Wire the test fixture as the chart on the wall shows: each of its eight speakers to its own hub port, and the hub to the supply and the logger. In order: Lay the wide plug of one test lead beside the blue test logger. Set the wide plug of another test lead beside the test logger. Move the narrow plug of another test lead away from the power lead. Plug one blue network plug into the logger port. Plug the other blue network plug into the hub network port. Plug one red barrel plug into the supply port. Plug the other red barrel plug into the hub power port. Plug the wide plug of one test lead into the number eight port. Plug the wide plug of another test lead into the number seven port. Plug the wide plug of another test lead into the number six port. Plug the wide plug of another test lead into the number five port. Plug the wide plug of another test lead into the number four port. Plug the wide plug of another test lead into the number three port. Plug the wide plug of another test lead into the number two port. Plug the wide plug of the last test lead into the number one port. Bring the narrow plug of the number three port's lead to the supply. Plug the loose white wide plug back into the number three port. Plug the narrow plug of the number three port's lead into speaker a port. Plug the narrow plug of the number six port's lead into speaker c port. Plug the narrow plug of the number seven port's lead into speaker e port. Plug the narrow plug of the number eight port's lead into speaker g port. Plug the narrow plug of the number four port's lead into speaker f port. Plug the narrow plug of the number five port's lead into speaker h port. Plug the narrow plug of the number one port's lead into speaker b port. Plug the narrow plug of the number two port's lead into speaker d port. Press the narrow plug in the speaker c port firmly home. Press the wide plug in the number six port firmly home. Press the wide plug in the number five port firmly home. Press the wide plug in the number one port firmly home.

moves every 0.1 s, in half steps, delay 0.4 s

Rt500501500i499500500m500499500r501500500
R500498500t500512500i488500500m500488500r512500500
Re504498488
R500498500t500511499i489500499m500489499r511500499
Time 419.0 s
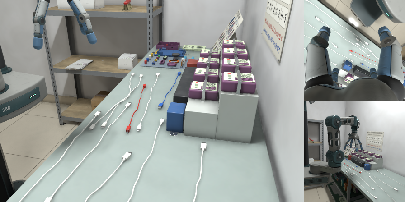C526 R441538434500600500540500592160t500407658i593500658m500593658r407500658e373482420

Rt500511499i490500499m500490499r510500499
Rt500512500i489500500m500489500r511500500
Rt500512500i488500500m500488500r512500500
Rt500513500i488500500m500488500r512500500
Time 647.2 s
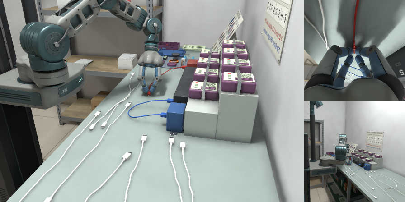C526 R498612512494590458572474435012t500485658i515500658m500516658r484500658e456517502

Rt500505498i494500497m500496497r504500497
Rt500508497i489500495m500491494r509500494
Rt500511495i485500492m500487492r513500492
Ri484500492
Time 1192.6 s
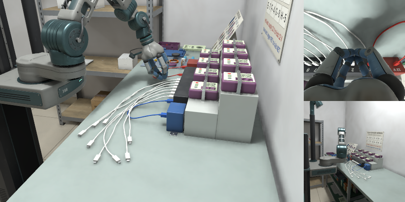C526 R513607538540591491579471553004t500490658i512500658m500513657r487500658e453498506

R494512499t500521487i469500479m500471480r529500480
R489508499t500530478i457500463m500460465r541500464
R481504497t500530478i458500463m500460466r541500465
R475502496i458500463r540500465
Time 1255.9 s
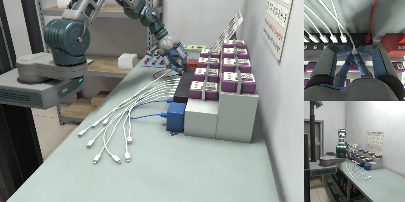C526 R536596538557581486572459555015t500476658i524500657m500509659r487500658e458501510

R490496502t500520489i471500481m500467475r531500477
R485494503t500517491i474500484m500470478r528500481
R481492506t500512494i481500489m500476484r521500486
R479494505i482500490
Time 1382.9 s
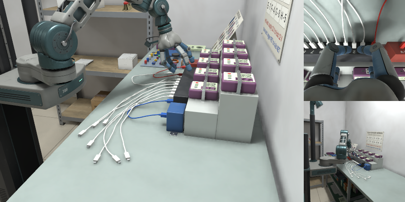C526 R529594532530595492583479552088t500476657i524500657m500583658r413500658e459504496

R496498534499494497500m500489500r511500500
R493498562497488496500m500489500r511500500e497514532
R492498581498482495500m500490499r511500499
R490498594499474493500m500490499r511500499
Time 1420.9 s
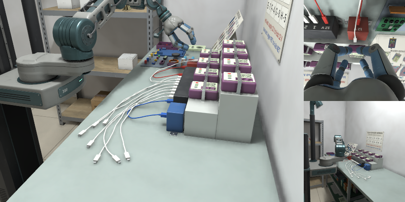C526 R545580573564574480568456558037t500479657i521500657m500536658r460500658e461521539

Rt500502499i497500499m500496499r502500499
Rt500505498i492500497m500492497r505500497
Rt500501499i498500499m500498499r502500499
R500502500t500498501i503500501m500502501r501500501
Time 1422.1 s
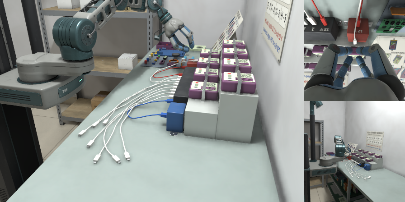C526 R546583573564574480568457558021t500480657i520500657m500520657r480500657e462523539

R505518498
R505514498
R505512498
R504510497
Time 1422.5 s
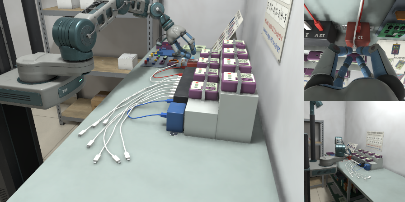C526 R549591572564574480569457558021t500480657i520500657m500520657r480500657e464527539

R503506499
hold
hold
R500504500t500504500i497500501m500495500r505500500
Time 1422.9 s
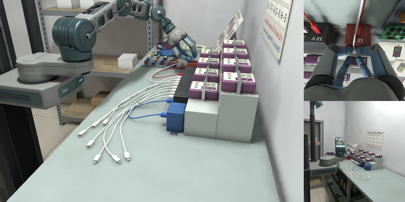C526 R550595572564574480569456558021t500480657i520500657m500520657r480500657e465529539

hold
Rt500504500i497500501m500495500r505500500
Rt500504500i496500500m500495500r505500500
Rt500504500i496500500m500495500r505500500
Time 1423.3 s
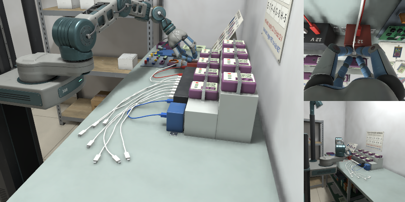C526 R550595572564574480568456558021t500480657i519500657m500520657r480500657e465529539

Rt500504500i496500500m500495500r505500500
Rt500505500i496500500m500495500r505500500
Rt500505500i495500500m500494500r506500500
Rt500506500i495500500m500494499r506500499
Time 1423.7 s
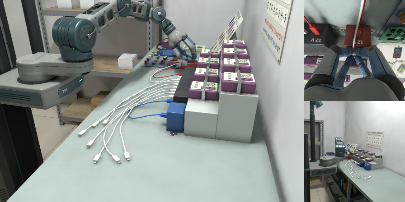C526 R550595572564574480568457558009t500486657i514500657m500514658r486500657e465529539

Rt500503499i497500499m500495498r505500498
Rt500507496i491500495m500489494r511500494
Rt500510495i486500493m500484492r516500492
Rt500511495i484500492m500482491r518500491
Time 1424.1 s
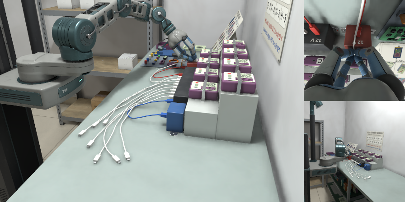C526 R550595572564574480568456558004t500489658i511500658m500511659r488500659e465529539

Rt500511495
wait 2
R498500499t500510494m500483490
R495500502
R486500506
R479500510
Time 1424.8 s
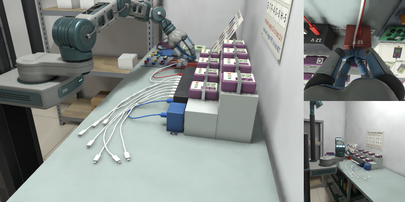C526 R550595572564574480568456558000t500491659i509500658m500510660r490500660e465529539

R476498508r517500490e488504505
R479498505
R484500505
R489500503
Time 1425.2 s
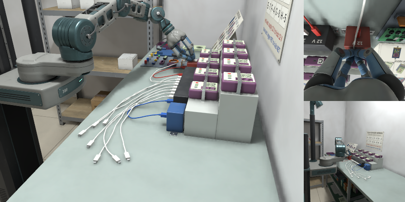C526 R548595573564574481568456558000t500491658i509500658m500510659r490500660e464529539

R495500502
hold
hold
hold
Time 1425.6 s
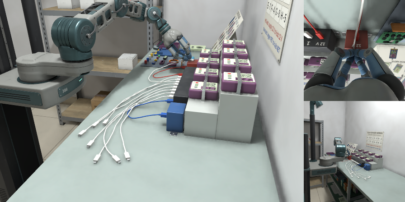C526 R544595574564574481568456559000t500491658i509500658m500510659r490500659e462529539

Ri485500491
hold
Rt500508495i488500492m500486492r514500492
Rt500499497i498500496m500497495r503500495
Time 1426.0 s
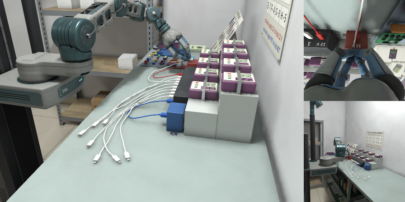C526 R544595575564574480568456558001t500490658i510500659m500510659r490500659e462529539

Rt500490499i509500499m500509498r491500498
Rt500488500i512500500m500512499r488500499
Rm500510500
hold
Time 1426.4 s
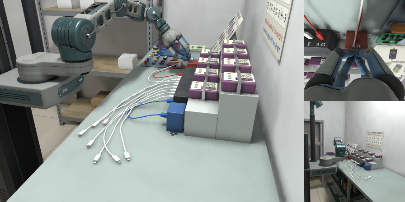C526 R544595575564574480568456558002t500489658i511500658m500511659r489500659e462529539

Ri502500500r498500500
hold
hold
R500496500
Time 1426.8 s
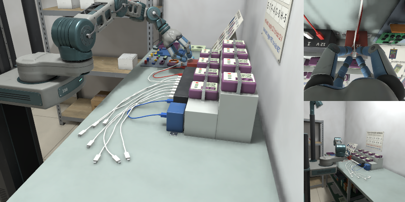C526 R544595575564574480568456558025t500478658i522500658m500522658r478500658e462529539

R500490500
R503482499503500504500
R506476496504500509500
R514468494507500517500
R518464496509500522500
R522466493511498526500
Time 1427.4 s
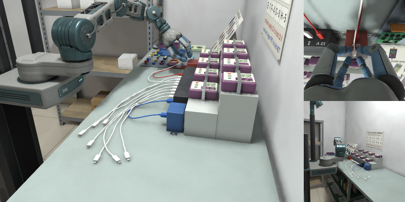C526 R544594575564574481568456558026t500478658i522500658m500522658r478500658e462529539

R521470495510498528500
R519474494509498522500
R512482499506498514500
hold
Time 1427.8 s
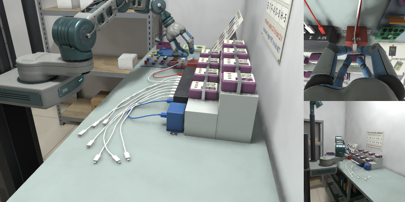C526 R546588574555582484573461556026t500478658i522500658m500522658r478500658e465524537

hold
R501500498502500501500
R501500498
R501500498500500500500
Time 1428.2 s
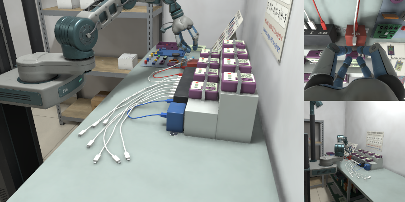C526 R550583573541590490578470555026t500478658i522500658m500522658r478500658e472521536

hold
hold
hold
hold
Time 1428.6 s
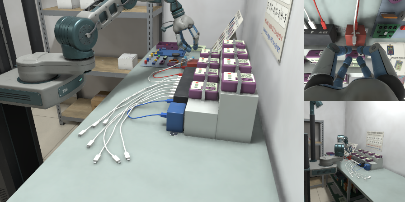C526 R550583573541591491578470555026t500477658i522500658m500522658r478500658e472521535

hold
Rt500498500i502500500m500498500r502500500
hold
Rm500498500r502500500
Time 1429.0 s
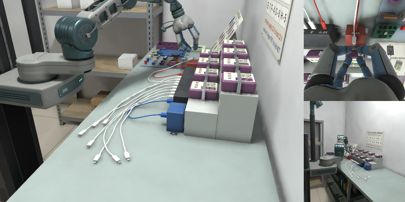C526 R550583573541591491578470555026t500477658i522500658m500522658r478500658e472521535

Rm500498500r502500500
Rm500498500r502500500
Rm500498500r502500500
Rm500498500r502500500
Rm500498500r502500500
Rm500498500r502500500
Rm500498500r502500500
Rm500498500r502500500
Rm500498500r502500500
Rm500498500r502500500
R500506500502500505500m500498500r502500500
R503514499503502511500m500498500r502500500
R507528499503502520500m500498500r502500500
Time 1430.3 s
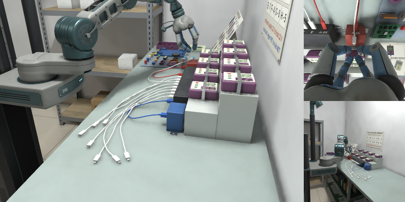C526 R550583573541591491578470555021t500476658i524500658m500516658r484500658e472521535

R507534499505502525500m500498500r502500500
R505536498506502523500m500497500r503500500
R504528497506502519500m500497499r503500499
R504522497503502511500m500496499r504500499
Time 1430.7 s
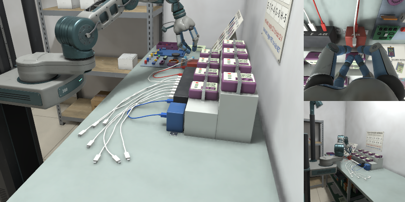C526 R550586573534594492580476554019t500476658i524500658m500513658r487500658e475523536

R502518501m500496498r504500498
R500512500
R500510500
R497508501e499512497
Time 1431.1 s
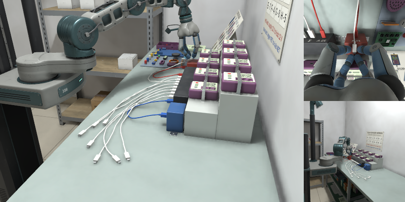C526 R551593573520598495584485552017t500476658i524500658m500512658r488500658e480528537

R495506502501500503500e501512498
R490502502502500505500e503508499
R489502503502500505500
R487500504502500505500
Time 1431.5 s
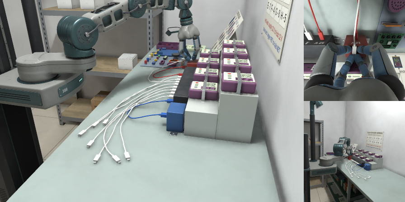C526 R551595573520598495584485552016t500476658i524500658m500511657r489500657e481530536

R487500503501500507500r504500499
R490500502501500507500
hold
R497502501
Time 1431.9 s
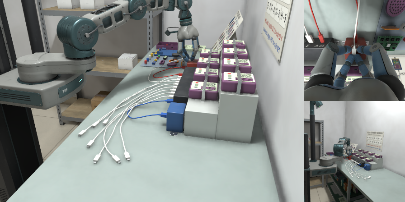C526 R548595574517599496585488552016t500476658i524500658m500511657r489500657e481531536

Rm500496499
hold
Rr502500499
hold
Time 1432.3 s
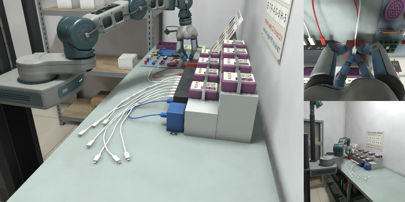C526 R547595574514599496585490552016t500476658i524500658m500511658r489500658e481532536

R497504501500500496500
R495504502498500490500m500497498
R495504502495500479500
R494506504492500471500r502500499
R492506503490500466500
R491506500491500464500
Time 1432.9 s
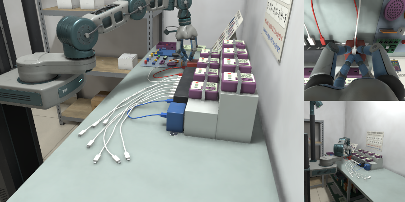C526 R547595574517598496585487552016t500476658i524500658m500511658r489500658e480531535

R493506501491500464500
R493506501490500466500e461516509
R495504502493500474500
R496502500496500482500
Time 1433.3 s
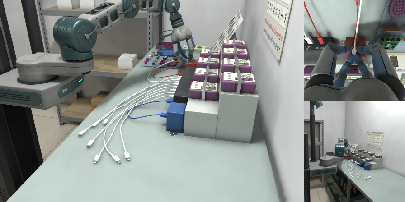C526 R546596574536593491581474553016t500476658i524500658m500511658r489500658e473530535

hold
hold
hold
Rt500505500i494500500m500495500r506500500
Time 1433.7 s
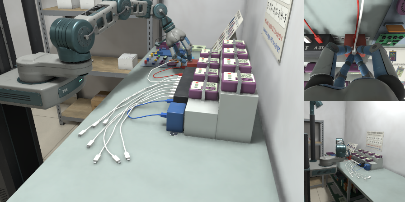C526 R545597574556582487573459555016t500476658i524500658m500511658r488500658e465532535

hold
Rt500505500i494500500m500497500
Rt500501500i498500499m500496498r505500498
Rt500510495i483500491m500481489r519500488
Rt500519489i470500481m500468478r533500477
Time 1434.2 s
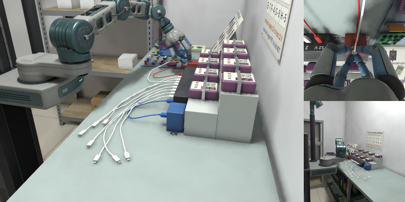C526 R545597574557581486573458555015t500477658i523500658m500511658r489500658e464532535

Rt500525484i461500472m500460467r542500466
Ri463500474r541500466
Rt500522486
Rt500522487m500463469
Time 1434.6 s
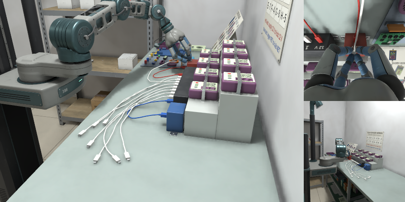C526 R545596574557581486573458555010t500481657i520500658m500510659r490500660e464532535

hold
hold
R496502503
R492500503
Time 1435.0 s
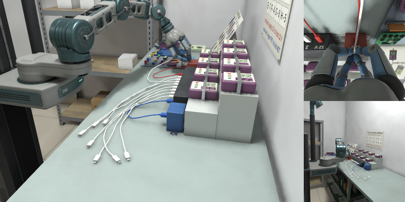C526 R545596574557581486573458555005t500483656i518500657m500507658r491500659e464532535

R487498504
R482494504
R478492504
R478494504
R482496504
R489498503
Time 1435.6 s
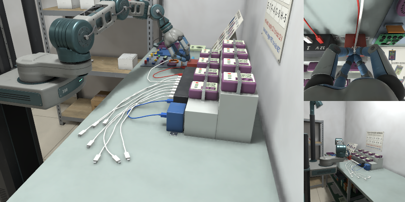C526 R543596575557581486573458555005t500483656i518500657m500507657r491500659e463531535

hold
hold
hold
Rt500520489m500482487r521500486
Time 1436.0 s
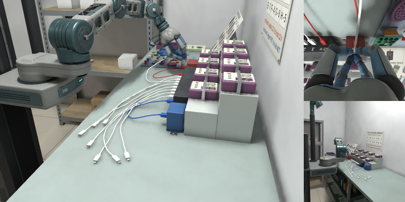C526 R539595576557581486573458555005t500483656i518500657m500507657r491500659e461530535

Rt500517491i468500479m500507501r493500501
hold
Rm500516506r484500506
Rm500516505r484500505
Rm500516505r484500505
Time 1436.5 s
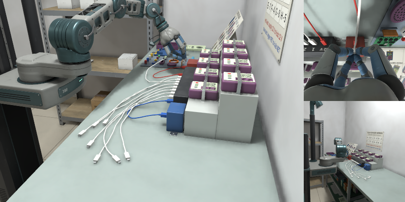C526 R539595576557581486573458555006t500483656i518500657m500508657r491500659e461530535

Rm500516504r483500504
Rm500517503r483500502
Rt500518490m500517502r483500502
Rm500517501r483500501
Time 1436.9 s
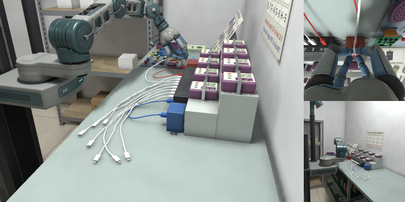C526 R539595576557581486573458555020t500483656i518500657m500522662r477500663e461530535

Rm500517500r483500500
hold
hold
R503494499497502496500
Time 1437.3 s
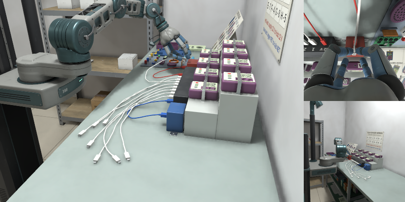C526 R539595576557581486573458555039t500483656i518500657m500541666r457500667e461530535

R506488501497504492500
R513482502497504489500
R516478499496506487500
R513478500497506487500
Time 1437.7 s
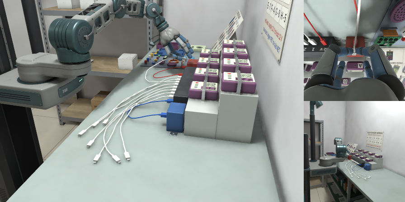C526 R539595576557581486573458555055t500483656i518500657m500557666r441500667e461530535

R511484501498504490500
R505490498498502495500
hold
R500500500
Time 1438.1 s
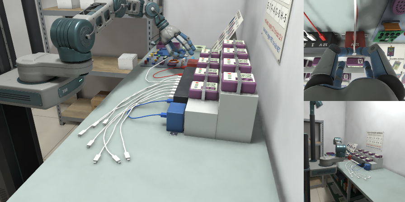C526 R542591576563576482571454553056t500483656i518500657m500558666r440500667e460530540

hold
Rm500506498r494500498
hold
Rm500506498r494500498
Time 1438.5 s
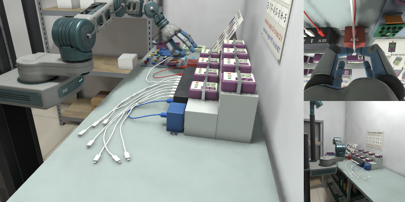C526 R543589576565573480570452553056t500483656i518500657m500558666r440500667e460529540

Rm500506497r493500497
Rm500507497r492500497
Rm500508497r491500497
Rm500510497r489500497
hold
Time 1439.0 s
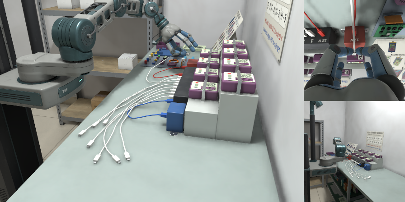C526 R543589576565573480570452553062t500483656i518500657m500564664r434500665e460530540

hold
hold
R505500498501498498500
R513500496503494499500
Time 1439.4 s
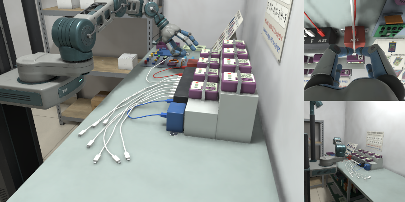C526 R543589576565573480570452553072t500483656i518500657m500574660r423500661e460530540

R527498491504490500500
R535498489506488501500
R534498490505488503500
R530498493504490502500e514508473
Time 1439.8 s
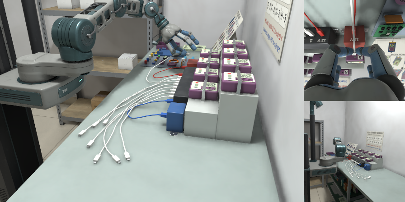C526 R544589576566573482569451554075t500483656i518500657m500577659r420500660e461530539

R521500495e508508484
R511502497
R505498498
hold
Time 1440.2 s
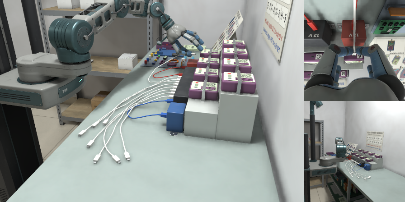C526 R550589574566574489565450557075t500483656i518500657m500577659r420500660e463529534

hold
hold
R503500499m500506498r493500497
R505500498
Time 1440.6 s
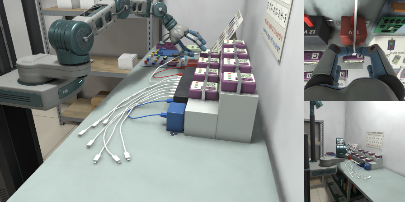C526 R553589574566574490565450558075t500483656i518500657m500577659r420500660e465530532

R508502497
R508502497
R509500496
R507498495
R510500494
R510500494
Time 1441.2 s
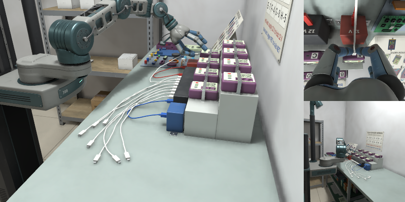C526 R554589573566574490565450558080t500483656i518500657m500582658r413500657e466531532

R511500492501500498500
R513500491
hold
hold
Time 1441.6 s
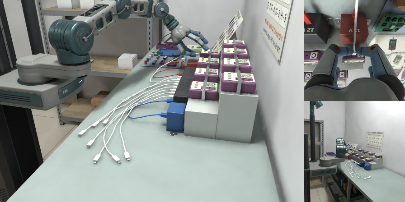C526 R555589573566575490565451558081t500483656i518500657m500583657r413500657e466531532

R512500490
hold
hold
R512498490505502498500
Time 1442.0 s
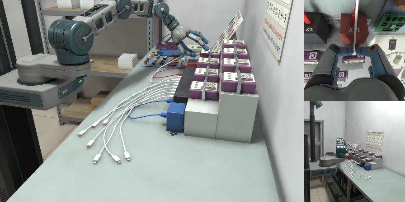C526 R555589573566574491564450558081t500483656i518500657m500583657r413500657e466531532

R512498490508502497500
R513498491498502499500
R515500492487502500500
R514500494496500498500
